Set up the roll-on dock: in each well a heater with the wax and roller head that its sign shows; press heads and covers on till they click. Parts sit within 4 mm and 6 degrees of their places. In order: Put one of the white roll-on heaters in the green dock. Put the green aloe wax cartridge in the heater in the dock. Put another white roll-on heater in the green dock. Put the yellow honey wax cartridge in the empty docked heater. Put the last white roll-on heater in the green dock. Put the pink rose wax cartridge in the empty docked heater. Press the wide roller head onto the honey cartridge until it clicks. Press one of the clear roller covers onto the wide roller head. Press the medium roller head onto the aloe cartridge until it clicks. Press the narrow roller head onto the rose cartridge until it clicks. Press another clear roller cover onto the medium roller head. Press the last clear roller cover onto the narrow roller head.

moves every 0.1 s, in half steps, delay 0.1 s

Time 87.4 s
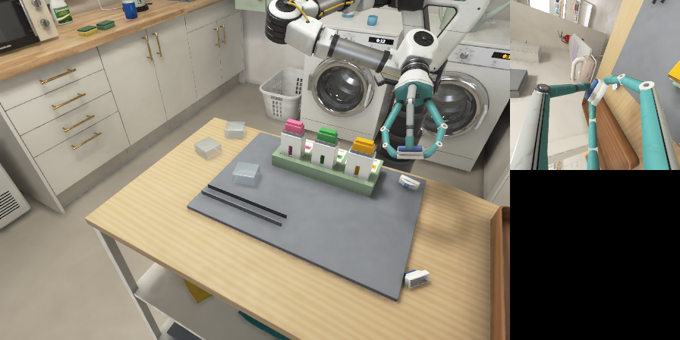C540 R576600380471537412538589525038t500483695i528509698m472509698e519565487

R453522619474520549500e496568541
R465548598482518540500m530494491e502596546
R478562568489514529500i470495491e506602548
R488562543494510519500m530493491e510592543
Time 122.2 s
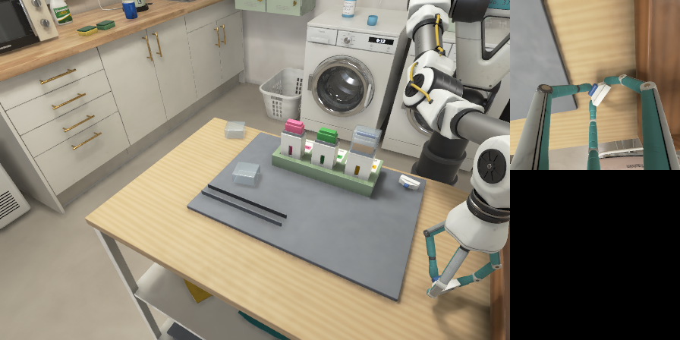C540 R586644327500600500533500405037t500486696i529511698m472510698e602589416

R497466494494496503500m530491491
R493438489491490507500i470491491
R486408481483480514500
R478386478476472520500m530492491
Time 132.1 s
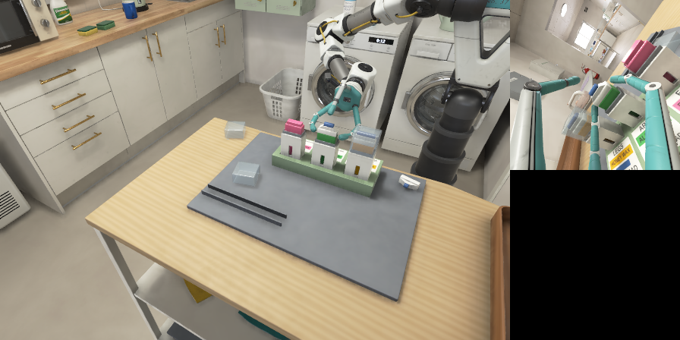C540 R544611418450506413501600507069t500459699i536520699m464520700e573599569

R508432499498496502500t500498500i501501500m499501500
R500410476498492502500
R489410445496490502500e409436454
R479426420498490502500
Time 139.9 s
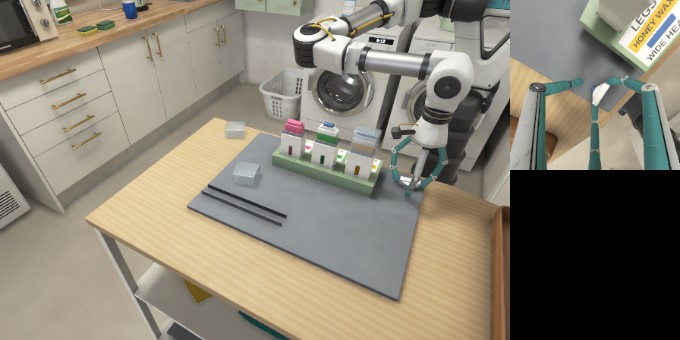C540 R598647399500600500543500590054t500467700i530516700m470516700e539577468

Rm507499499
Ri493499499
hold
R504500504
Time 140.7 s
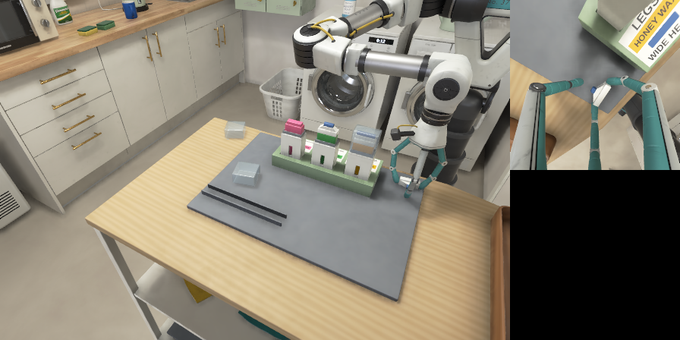C540 R599648399500600500543500590054t500467700i529516699m470516699e538577469

R507502507t500501500i494500499m507500499
R507502509t500506500i498501500m502501500
R507502511t500506500
R509502513t500505498i491497498m509497498
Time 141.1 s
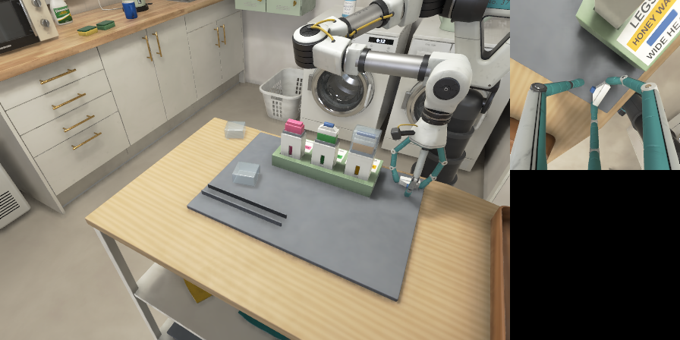C540 R599648401500600500543500590050t500472700i530514699m470514699e538577469

R509502515t500510496i481492495m519492495
R509502515t500517494i471487491m529486491
R509502515t500515495i470488491m529488491
R507502515m529490492
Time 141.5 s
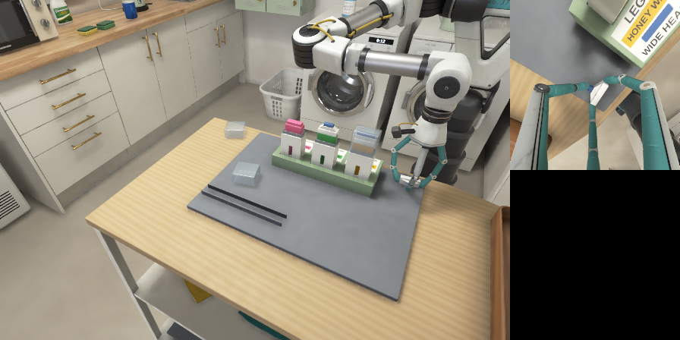C540 R600648402500600500543500590039t500482696i529509698m471509698e538578470

R507502515t500508498m530492492
R507494513
R507484509m530493492
R504468504
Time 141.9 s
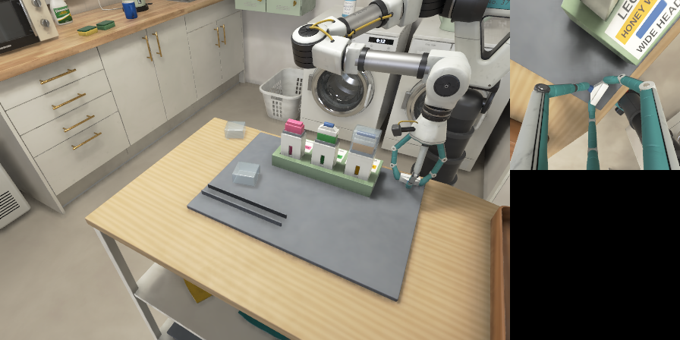C540 R601648405500600500543500590039t500482696i528509698m472508698e538578471

R502454500m530492491
R502458500
Ri470492492
R504486502
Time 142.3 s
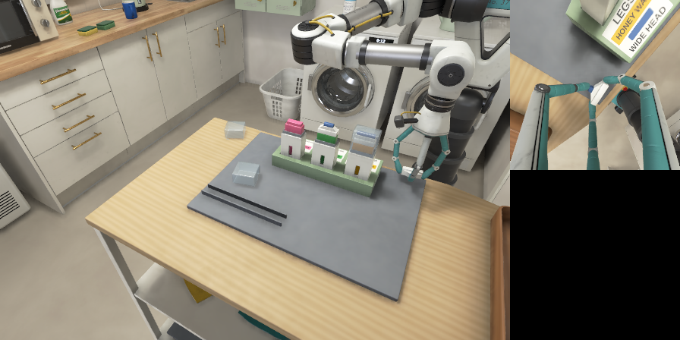C540 R601642405500600500543500590039t500482696i529509698m472509698e537574470

hold
hold
R502498500i470491491
R500494498
R491476491
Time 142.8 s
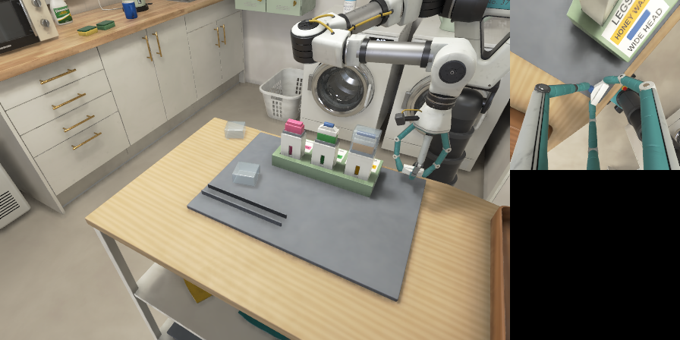C540 R601641405500600500543500590039t500482696i529509698m472509698e537574470

R478452482498500502500i469492491
R463426471494500505500m531492491
R450406458492502505500
R435392452491502507500
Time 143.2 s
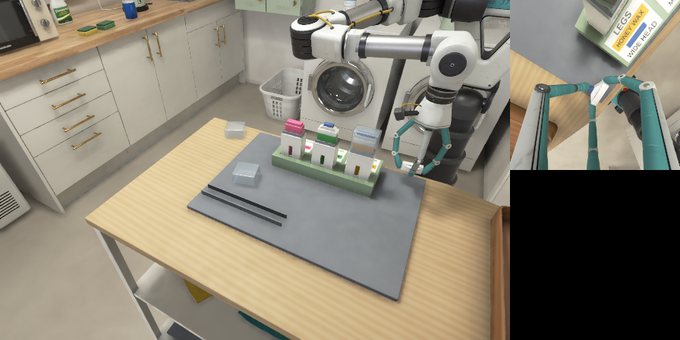C540 R597633401499600498543502590039t500482696i529509698m472509698e536568470

R425382447489502507500t500507498
R418378443485500509500m531493491e489434513
R413378446483500510500e488436521
R409380448479500512500
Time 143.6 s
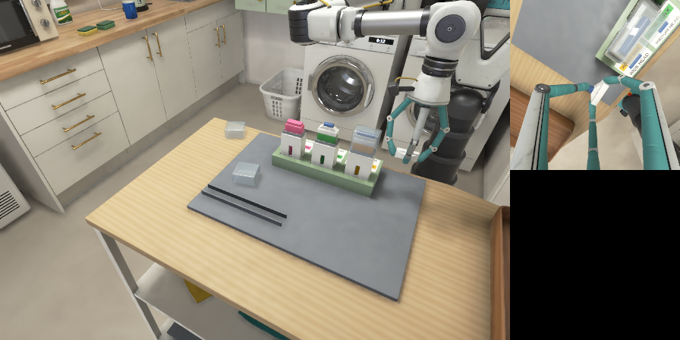C540 R584614392495599491543510589039t500482696i529509698m472510698e534558471

R401384455475502514500
R392392466468502519500
R382404479460504524500
R369428500449504531500i468492491
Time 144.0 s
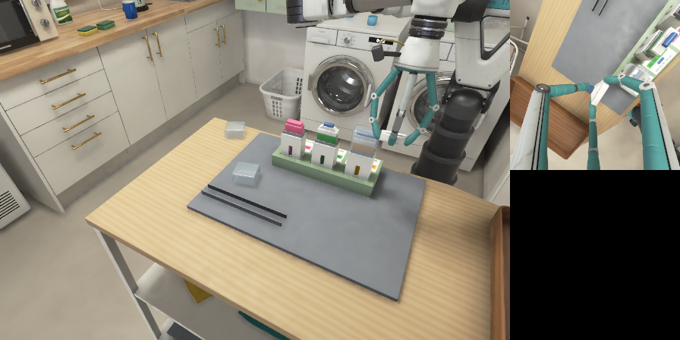C540 R566596383487596476543527586039t500483696i529509698m472510698e532551479

R361450519437504536500i468493491
R359474539429504539500
R362492553425504541500
R375502562427504541500
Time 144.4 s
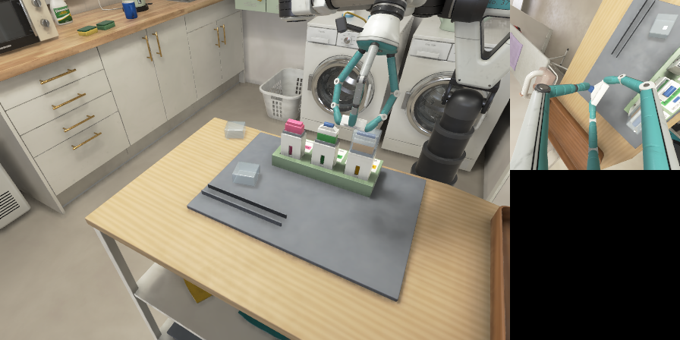C540 R541587384469578446536563569039t500483696i529510698m472510698e529558509

R389508564429502539500m531493491
R418508570439500534500
R443512576448498529500t500506499
R463514580456498526500
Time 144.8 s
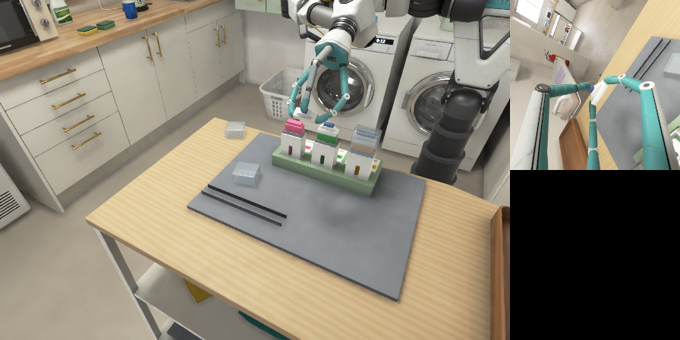C540 R520586394454544423522590538039t500483696i529510698m472510698e537560541

R484522592462498524500
R504526608466498519500t500506498
R523536618469498517500
R535550621473496515500m532494491e557450575
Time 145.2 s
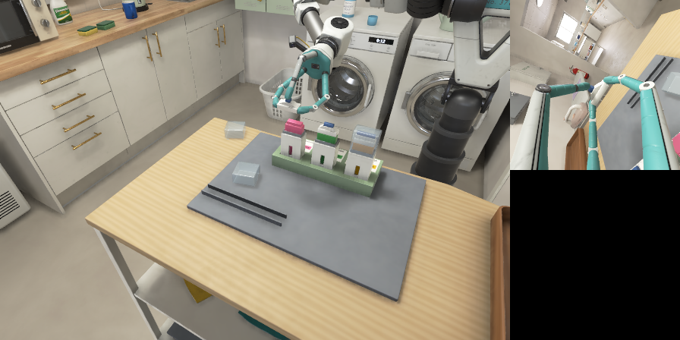C540 R516588409449519416510598517039t500483696i529510698m472510698e547550558

R540566607479496510500
R536576581485496507500i468493491
R527578554m531493491
R517574529
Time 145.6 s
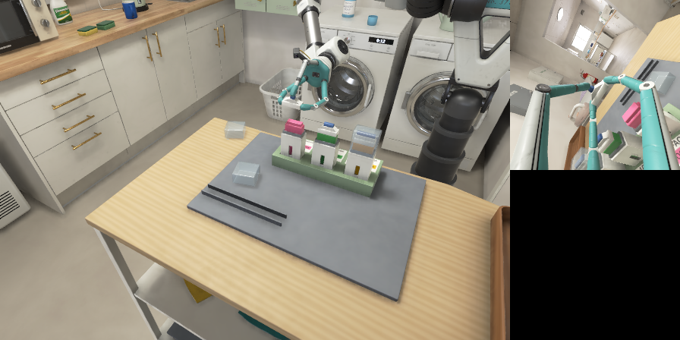C540 R521597425449508414504600506039t500483696i529510699m472511699e551547564

R509558513498500500500i468494491
hold
R504512502
hold
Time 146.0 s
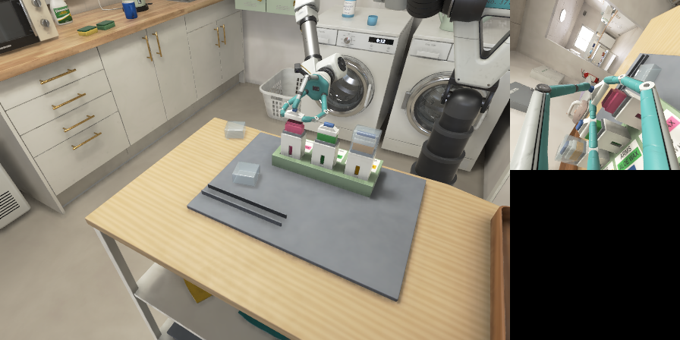C540 R523608429450505414504600504039t500483696i529510699m472511699e549550561

R504498500
hold
hold
R504502500498498500500t500505499
R504506502
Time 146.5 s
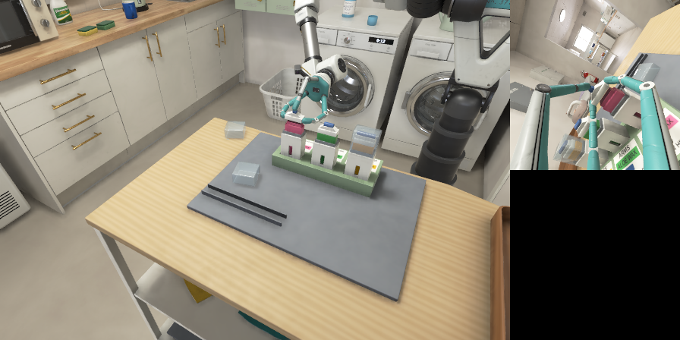C540 R523608429450505414504600504039t500483696i529510699m472511699e549550561

R504510502
R504508500i467494490
R504506500
R504504500m532493490
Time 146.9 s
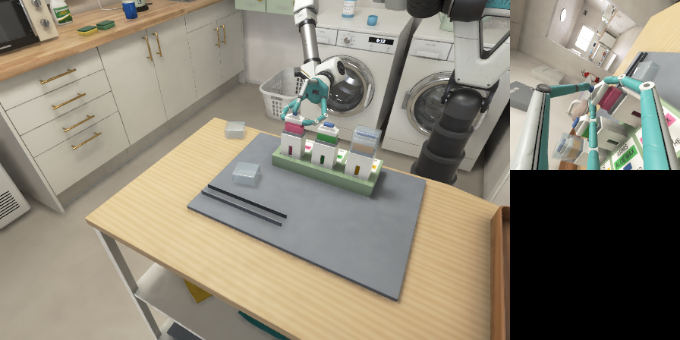C540 R523610429450505413504600503039t500483696i528510698m472510699e548551560

hold
R504502500
hold
hold
R504506500498500502500
